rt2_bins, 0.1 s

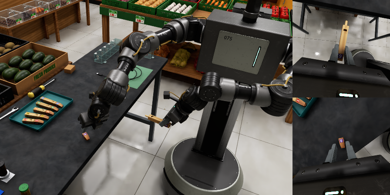R 624 -499 66, -11 -43 -90, -87 48 -12, 28. L 488 -209 116, -6 -54 -84, -99 11 0, 17. Camera 1297 1 843, -76 -28 -59, -39 92 7

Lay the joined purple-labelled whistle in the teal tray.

0 128 128 127 128 128 128 190 128 128 128 128 128 128 255
